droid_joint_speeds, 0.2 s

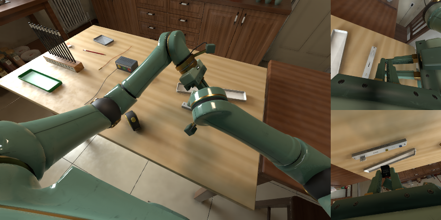R joints 63 9 -73 110 59 -129 127, 506 13 130, 70 1 -72, 5 100 6, 23. L joints 54 11 -28 82 -142 117 96, 522 13 150, -14 -74 -65, -99 5 17, 6. Torso joints 297. Base. Camera 151 28 523, 55 23 -80, 38 -93 0

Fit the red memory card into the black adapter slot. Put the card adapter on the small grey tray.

[0.00, 0.00, 0.00, 0.00, 0.00, 0.00, 0.00, 1.00, 0.06, 0.00, 0.00, -0.02, 0.02, 0.03, 0.01, 0.93, 0.000, 0.000, 0.000, 0.00]
